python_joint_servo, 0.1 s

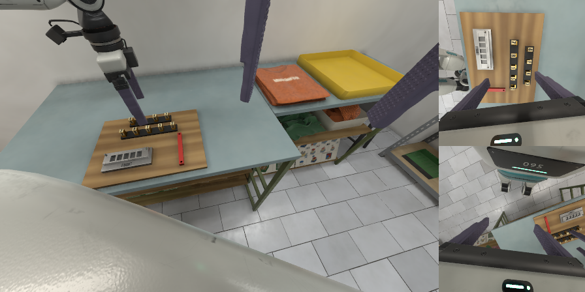R joints 143 17 -94 94 -39 98 -101, 303 -28 333, 0 0 -100, 0 100 0, 128. L joints -33 119 36 103 113 -84 -22, 424 381 136, 0 0 -100, 77 64 0, 128. Torso joints 269. Base. Camera 141 23 430, 58 19 -80, 31 -95 0
right.servo_j([2.493, 0.303, -1.638, 1.638, -0.676, 1.715, -1.769])
right.gripper.move(0.128)
left.servo_j([-0.581, 2.082, 0.623, 1.792, 1.979, -1.464, -0.383])
left.gripper.move(0.128)
torso.move(0.269)
base.move(0.000, 0.000, 0.000)

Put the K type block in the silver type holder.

left.servo_j([-0.625, 2.066, 0.618, 1.777, 1.942, -1.427, -0.534])
